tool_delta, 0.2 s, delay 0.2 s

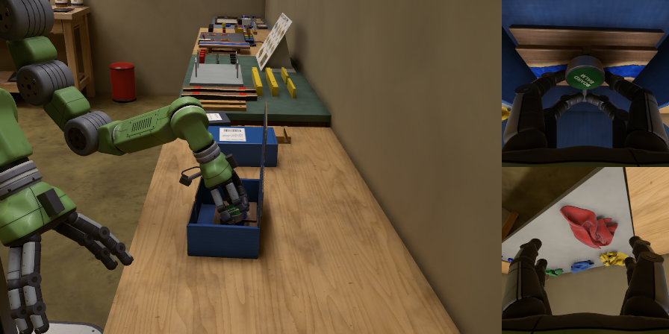R -214 409 481, 47 85 -24, 45 0 89, 126, tips 18 -74 147, 18 74 147, -18 74 147, -18 -74 147. L -8 546 941, 47 88 -1, 2 0 100, 49, tips 18 31 146, 18 -34 146, -18 -10 141, -18 8 141. Base. Camera 603, 2 42 91, 100 -4 0

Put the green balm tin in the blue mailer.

R500500500t500500500i500499500m500499500r500501500 L505500506500500500503t500502500i500498500m500497500r500502500 B500500500
